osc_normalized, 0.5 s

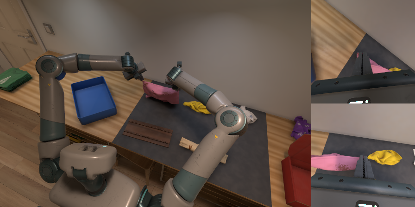R 749 -117 1107, 59 -2 -81, -2 -100 0, 2. L 735 139 1114, 59 -2 -81, 55 -72 42, 2. Base. Camera -45 -238 1820, 64 22 -74, 36 -93 3

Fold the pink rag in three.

[-0.338, 0.016, -0.234, 0.001, 0.110, -0.002, 0.91, -0.336, 0.012, -0.228, 0.001, 0.111, 0.000, 0.92, 0.000, 0.000, 0.000]
